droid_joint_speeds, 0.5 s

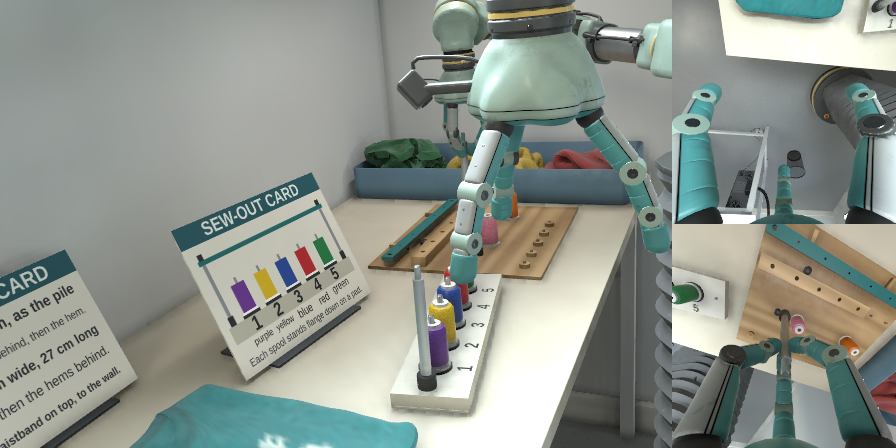R joints 102 82 -87 107 -132 131 -72, 377 -484 217, -1 0 -100, -64 -77 1, 8, tips 0 -12 146, 12 7 146, -10 6 146. L joints 115 42 -99 73 -120 129 -104, 554 318 321, 0 0 -100, 0 -100 0, 142, tips 0 82 147, 71 -41 147, -71 -41 147. Torso joints 323. Camera 753 822 506, -9 -95 -29, -99 12 -11

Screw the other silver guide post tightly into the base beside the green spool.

[0.02, -0.31, -0.01, 0.13, 0.15, -0.08, -0.23, 1.00, 0.000, 0.000, 0.000, 0.000, 0.000, 0.000, 0.000, 0.000, 0.000, 0.00, 0.00, 0.00, 0.00, 0.00, 0.00, 0.00, 0.00, 0.000, 0.000, 0.000, 0.000, 0.000, 0.000, 0.000, 0.000, 0.000, 0.000]
